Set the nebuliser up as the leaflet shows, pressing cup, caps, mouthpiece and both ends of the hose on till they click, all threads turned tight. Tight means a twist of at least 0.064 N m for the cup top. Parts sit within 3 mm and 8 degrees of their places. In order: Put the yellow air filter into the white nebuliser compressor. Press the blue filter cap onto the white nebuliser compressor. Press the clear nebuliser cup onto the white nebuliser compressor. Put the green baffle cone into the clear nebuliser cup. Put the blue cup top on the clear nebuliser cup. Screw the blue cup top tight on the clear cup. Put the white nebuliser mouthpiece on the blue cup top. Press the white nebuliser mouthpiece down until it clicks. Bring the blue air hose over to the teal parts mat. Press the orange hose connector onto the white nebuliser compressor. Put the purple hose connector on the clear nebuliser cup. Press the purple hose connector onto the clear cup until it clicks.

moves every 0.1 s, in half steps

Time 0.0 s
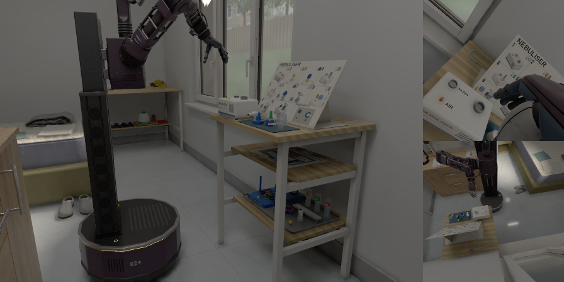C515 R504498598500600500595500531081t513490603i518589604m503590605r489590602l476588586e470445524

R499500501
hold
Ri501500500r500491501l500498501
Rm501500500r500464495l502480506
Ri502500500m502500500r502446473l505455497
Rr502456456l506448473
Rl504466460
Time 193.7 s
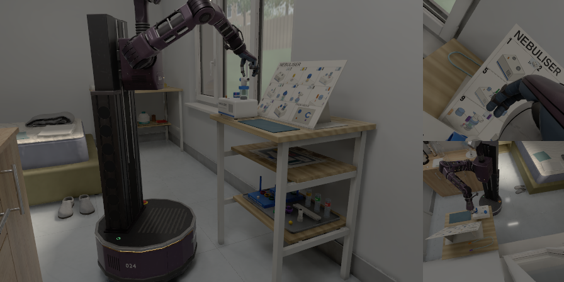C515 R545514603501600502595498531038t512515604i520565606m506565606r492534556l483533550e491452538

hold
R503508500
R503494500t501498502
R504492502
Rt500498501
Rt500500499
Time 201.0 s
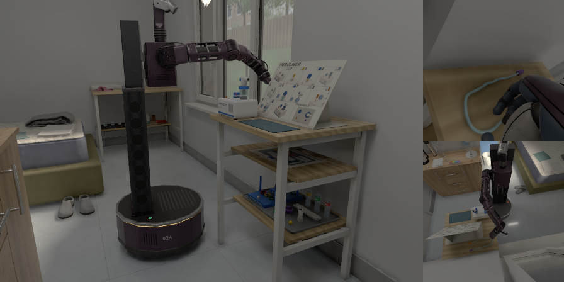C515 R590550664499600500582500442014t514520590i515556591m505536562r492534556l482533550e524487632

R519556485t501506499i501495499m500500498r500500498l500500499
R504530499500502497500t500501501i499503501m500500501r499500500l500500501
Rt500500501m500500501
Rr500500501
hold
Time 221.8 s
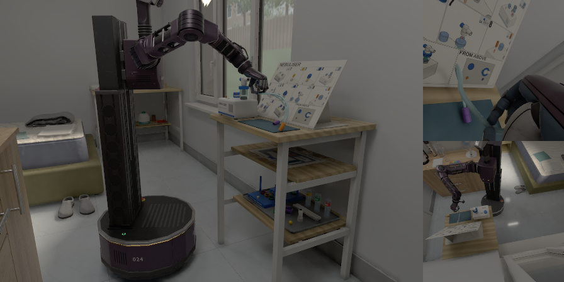C515 R550535552508600496592491462000t514526591i517541592m505537554r491535548l482535544e482470513

R471552533503492503500
R471554533501492504500
R471554533503492506500
R471554533503492506500e515520510
R472552532501492504500
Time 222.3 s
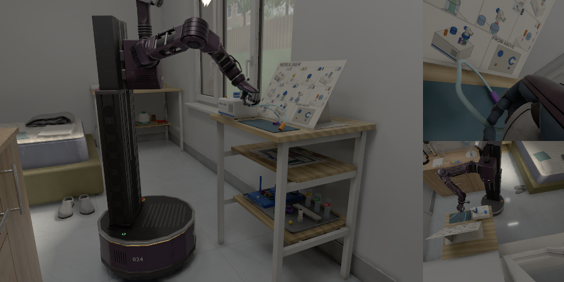C515 R542549560504600499595496468000t514526591i517541592m505537554r491535548l482535544e486476515

R472552532500492506500
R475548529501492504500
R478542526501494504500
R481532521501496504500
R487522515500496503500
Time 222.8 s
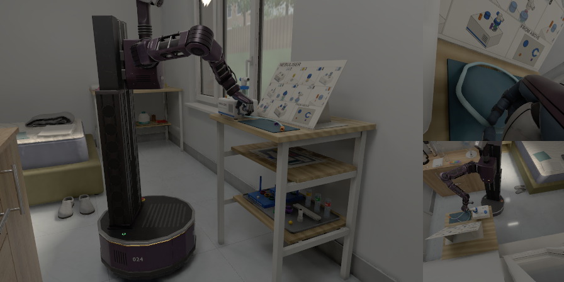C515 R537559566500600500596500473000t514526591i517541592m505537554r491535548l482535544e489482518

R493510510
hold
hold
hold
R499500501
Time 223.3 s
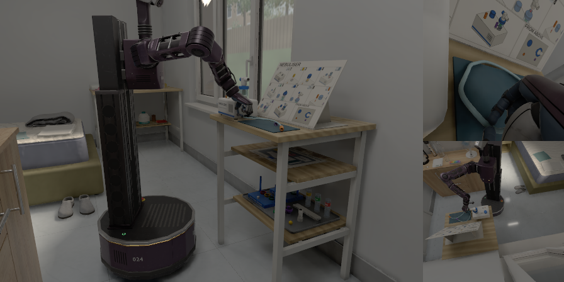C515 R536560566500600499597500474000t514526591i517541592m505537554r491535548l482535544e490483518

hold
hold
R499498501
hold
hold
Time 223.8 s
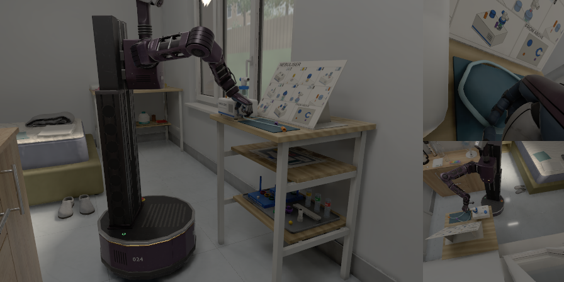C515 R536560566500600499597500474000t514526591i517541592m505537554r491535548l482535544e490483518

hold
hold
hold
hold
hold
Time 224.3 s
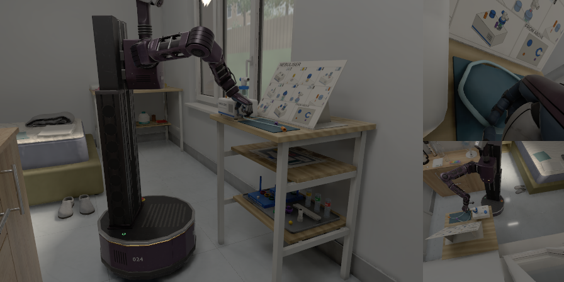C515 R536560566500600499597500474000t514526591i517541592m505537554r491535548l482535544e490483518

hold
hold
hold
hold
hold
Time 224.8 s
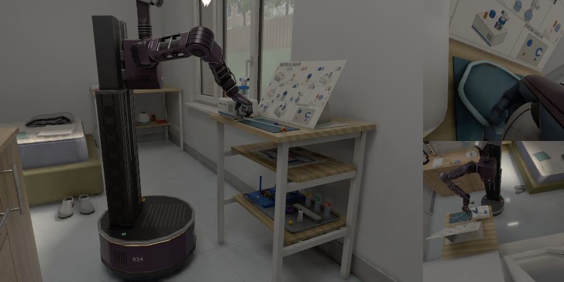C515 R536560566500600499597500474000t514526591i517541592m505537554r491535548l482535544e490483518

hold
hold
hold
hold
hold
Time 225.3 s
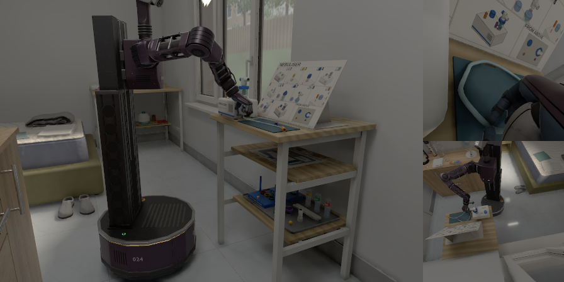C515 R536560566500600499597500474000t514526591i517541592m505537554r491535548l482535544e490483518

R500508500i501495496
R500516500t500500499i499504499m500499503r500500502l501499502
R500522500503500500500t500493501i498517500m500497504r500499505l500499502
R500520500t499489501i497522500m500500505r500499504l500498505
R499512499m500500503l500499503
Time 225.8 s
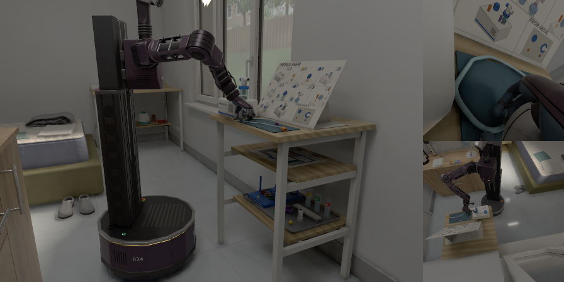C515 R537565566500600501597500474016t514519592i514558592m505536559r491534552l482533547e490486518

Rm500501504r500500502l500500503
Rt500498499l500500501
R500496503r500500502l500500501
R500480503l501500501e494500494
R500460500e489488488
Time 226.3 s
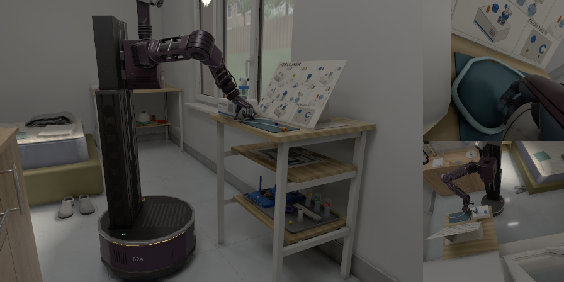C515 R537563566500600501597500474022t513515591i513563591m505536562r491534555l482533549e490486518

R500446492r500499501
R505442479
R514446454
R520450428500498500500
R524452414
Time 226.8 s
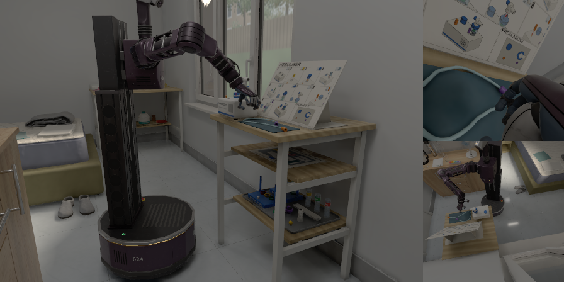C515 R540549555500600501597500475022t514515591i513563591m505536562r491534555l482533550e482480510

R524454412500496500500e443498452
R525454413e450504459
R523456417497498500500e454496466
R519462433
R513474452499498499500
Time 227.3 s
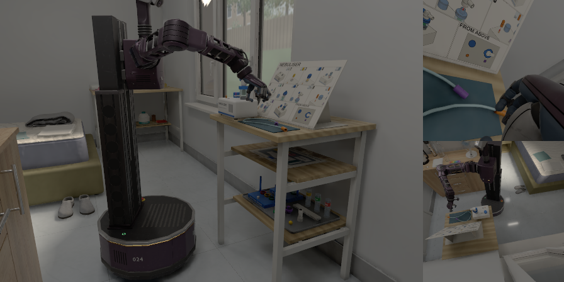C515 R546539535500600500597500477022t514515591i513563591m505536562r491533555l482533550e471479501

R508486476
R502494490500500500500
hold
hold
hold
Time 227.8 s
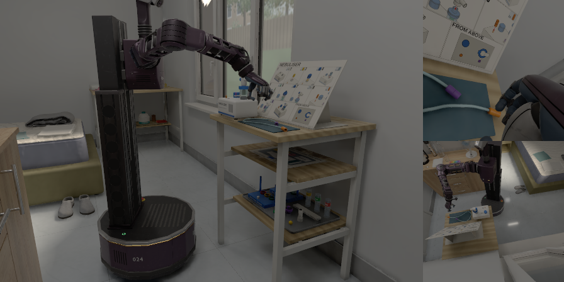C515 R547538532500600501597500477022t514515591i513563591m505536562r491533555l482533550e469479500

hold
Rt500500501i500501502
Rt500496506i499506508
Rt501487512i499516512
Rt500479512i499520510
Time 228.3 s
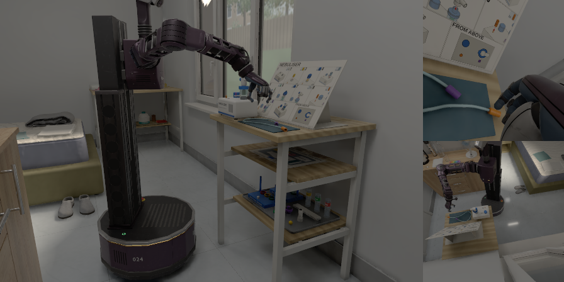C515 R547538532500600501597500477036t514508600i512575602m505536562r491533555l482533550e469479500

Rt501478507i501515505
Rt499486501i501510500
Rt499494499
hold
hold
R501500501497500500500t499501501i500498501
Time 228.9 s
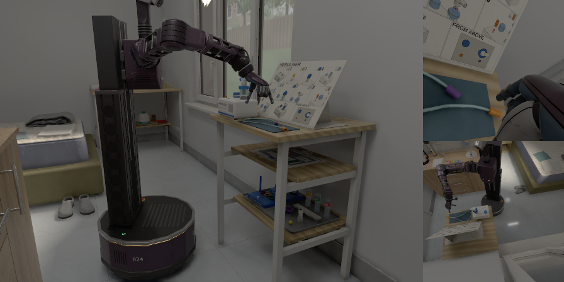C515 R547538532500600501597500477060t513490603i513589604m505536562r491533555l482533550e469479500

R507504499489496503500t500511501i500483501
R516510493477492505500t500512501
R529518487463486507500t500512501i500487500
R537526481450480509500i500488500e551510537
R542530480440476507500i500494500
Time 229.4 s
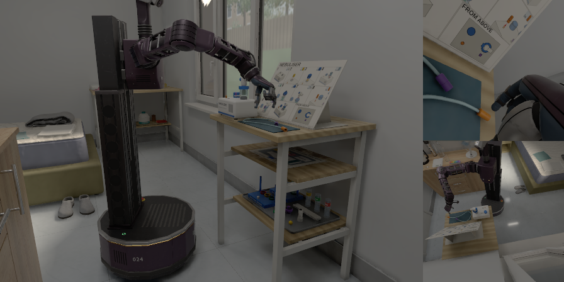C515 R553542528496596472599501489035t513504606i513568605m505536562r491533555l482533550e477478505

R543532479439476505500t500503498i500495500
R544532477438476501500t500507499i500497500e550530544
R543534476438476498500t500509499
R539534477439478497500t500499500
R535532478445480494500t500504500i500493499m500500499r500500499l500500499
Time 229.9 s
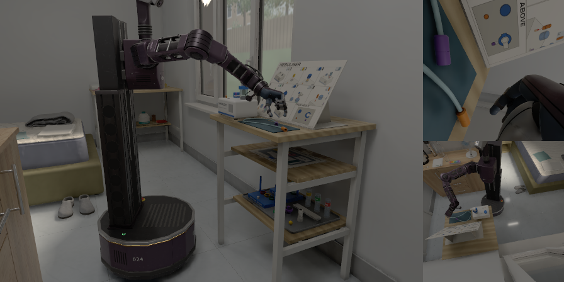C515 R565550521506568427600500509028t513510604i513563605m505536562r491533555l482533550e489485516

R524532485459484495500t500504500i500499500m500500501r500501500l500499500e519544520
R514530492476490498500t500505500
R504518496490496498500t500501500i500501500m500500501r500500501l500500501
Rt500502500i500501500
hold
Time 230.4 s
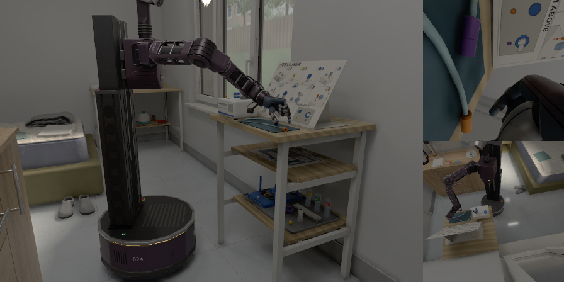C515 R568555518512556418599500515022t513515604i513562605m505536563r492534556l482533550e492492520

hold
hold
R499514501t500505500i500496500
R499528501
R499536501i500496500
R497530500t500504500i500496500
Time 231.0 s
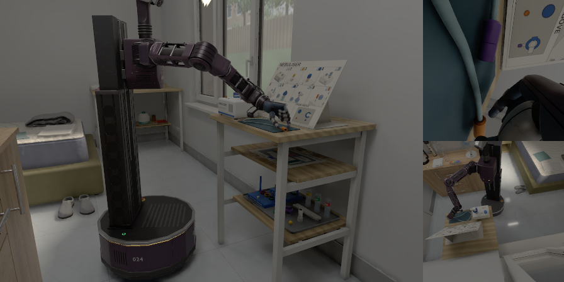C515 R568560518512556418599500515016t513519605i513559605m505536563r492534556l482533550e492495521

R496518501t500504500i500496500
R497506503t500504500i500496500
R499500501t500504500i500496500
Rt499504500i500496500
Rt500504500i500495500
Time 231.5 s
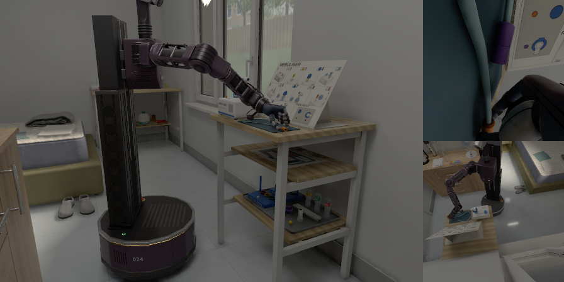C515 R568562518512556418599500515007t513525605i513553605m505536563r492534556l482533550e492497521

Rt500505500i500495500
Rt500505500
Rt501505498i501495498r500500499
Rt501514495i502486495m500500498r500500498l500500498
Rt502522491i504479490m500500497r500500497l501500498
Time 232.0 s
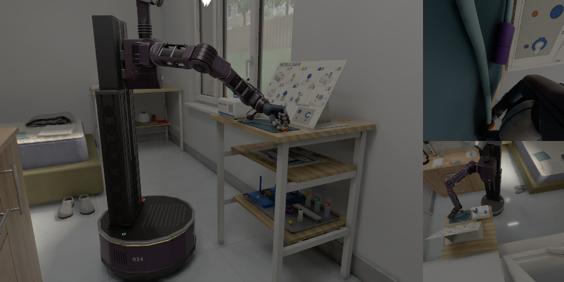C515 R568562518512556418599500515003t513528604i513550605m505536562r492534555l482533549e492497521

Rt502523490i504478489
R499484501t503523490i505477489m500500497r500500498l501500498
R499460501i504478490m500500497r500500498
R495434510503500500500r500500498l500500498
R489414524508500500500m500500497r500500498l500500498
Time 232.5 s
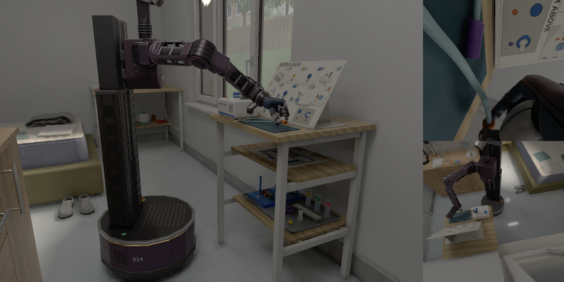C515 R567553519512557419599500515002t512529604i513550605m506537557r492534552l482533547e491493519

R479410548520500503500e485442481
R465422574532500505500t503522491m500500497r500500498l500501498e482440484
R455434592541500505500
R452440601545502507500
R452442603546502508500m500501498r500501498l500501498e489462494
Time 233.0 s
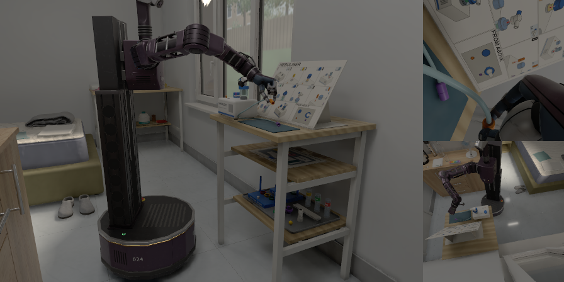C515 R558536540509580440599500515002t512529604i513550605m506537554r492533549l482534544e487481515

R452444603548500507500e490452501
R452444603548500507500e490450504
R452446603548500507500e490450507
R452446603548500507500t504522491r500501499e491462505
R452446603548500507500e493474504
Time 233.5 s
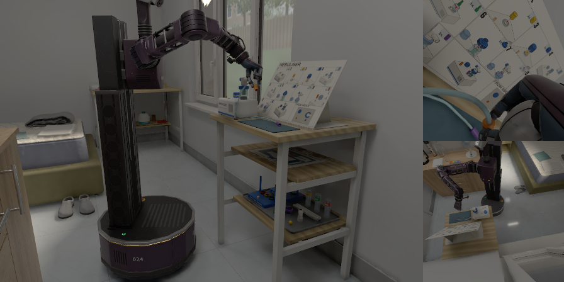C515 R546523566504597477599499515002t512529604i513550605m506538553r492535547l482535543e485469516

R451446602548500507500e496484504
R452446603548500507500e500488506
R452448603548500507500e503490509
R452450603546500508500e507494510
R452450601546500508500e511502512
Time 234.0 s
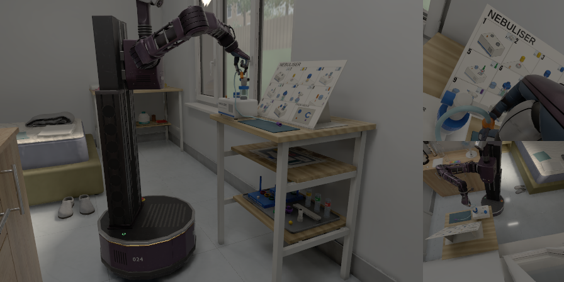C515 R533510593498599517599499515002t513529604i513550605m506538553r492535547l482535543e485466518

R453448602548500507500
R453464599548500507500
R455484598545498507500
R462522580538498505500
R476562553525500504500
